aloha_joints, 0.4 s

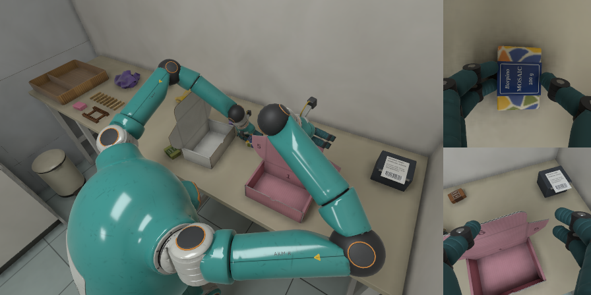R joints 102 71 -40 124 -112 100 -21, 525 -186 347, 76 1 -64, 1 -100 0, 86, tips 0 -52 146, 12 51 147, -12 51 147. L joints 125 50 -123 97 -101 45 16, 604 163 29, 43 6 -90, 41 -90 14, 48, tips 0 35 146, 12 -29 146, -12 -30 147. Torso joints 438. Base. Camera 19 -471 855, 38 59 -71, 78 -61 -10
[2.184, 0.880, -2.145, 1.697, -1.766, 0.791, 0.283, 0.38, 0.000, 0.035, 0.146, 0.012, -0.029, 0.146, -0.012, -0.030, 0.147, 1.780, 1.233, -0.694, 2.164, -1.959, 1.747, -0.369, 0.68, 0.000, -0.052, 0.146, 0.012, 0.051, 0.147, -0.012, 0.051, 0.147, 0.438, 0.000, 0.000, 0.000]

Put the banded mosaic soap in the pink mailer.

[2.184, 0.879, -2.144, 1.696, -1.765, 0.790, 0.281, 0.19, 0.000, 0.024, 0.143, 0.012, -0.020, 0.144, -0.012, -0.019, 0.144, 1.780, 1.233, -0.694, 2.162, -1.959, 1.747, -0.370, 0.68, 0.000, -0.052, 0.145, 0.012, 0.051, 0.147, -0.012, 0.051, 0.147, 0.438, 0.000, 0.000, 0.000]
